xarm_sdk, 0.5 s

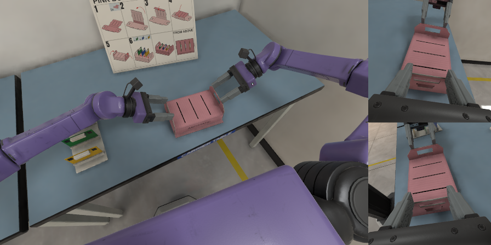R 467 -293 100, 1 84 -54, 100 -1 -1, 65. L 465 -85 97, 0 -87 -49, -100 0 0, 64. Base. Head -20 60. Camera 110 -23 615, 47 -17 -87, -34 -94 0
right.set_servo_cartesian([466.8, -293.4, 100.0, -178.9, -57.5, 88.2])
right.set_gripper_position(584)
left.set_servo_cartesian([465.3, -84.9, 96.7, -179.6, -60.5, -90.7])
left.set_gripper_position(577)
base.move(0.0, 0.0, 0.0)
head.move(-20.0, 60.3)

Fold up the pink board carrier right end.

right.set_servo_cartesian([454.3, -220.2, 94.9, -179.9, -57.3, 85.8])
right.set_gripper_position(582)
left.set_servo_cartesian([469.9, -15.9, 94.1, -180.0, -60.5, -94.2])
left.set_gripper_position(576)
base.move(0.1, 0.0, 0.0)
